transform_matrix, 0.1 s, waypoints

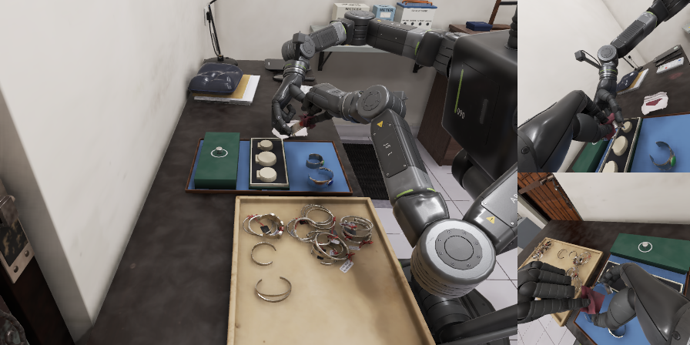R 483 -82 142, -47 67 -57, 88 31 -37, 56, tips 12 11 124, 24 82 126, 6 83 125, -10 43 56, -22 41 51. L 457 -62 171, 33 -47 -82, -47 67 -58, 0, tips 15 -38 125, 16 -54 126, 6 -45 63, -10 -43 56, -22 -42 51. Base. Camera 601 750 543, -2 -83 -55, -100 0 2
right matrix: 0.074 0.877 -0.474 0.483 0.673 0.307 0.673 -0.082 0.736 -0.369 -0.568 0.142; gripper: 0.056; thumb: 0.012 0.011 0.124; index: 0.024 0.082 0.126; middle: 0.006 0.083 0.125; ring: -0.010 0.043 0.056; little: -0.022 0.041 0.051
left matrix: -0.819 -0.469 0.330 0.457 -0.574 0.670 -0.472 -0.062 0.000 -0.576 -0.818 0.171; gripper: 0.000; thumb: 0.015 -0.038 0.125; index: 0.016 -0.054 0.126; middle: 0.006 -0.045 0.063; ring: -0.010 -0.043 0.056; little: -0.022 -0.042 0.051
base: 0.000 0.000 0.000

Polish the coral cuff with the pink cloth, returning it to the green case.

right matrix: -0.341 0.809 -0.478 0.483 0.459 0.587 0.667 -0.082 0.820 0.008 -0.572 0.142; gripper: 0.042; thumb: 0.016 0.031 0.122; index: 0.023 0.074 0.124; middle: 0.006 0.073 0.124; little: -0.021 0.041 0.052
left matrix: -0.820 -0.468 0.329 0.465 -0.572 0.670 -0.473 -0.055 0.001 -0.576 -0.817 0.172; gripper: 0.001; thumb: 0.017 -0.059 0.117; index: 0.020 -0.033 0.117; ring: -0.010 -0.044 0.056; little: -0.021 -0.042 0.051
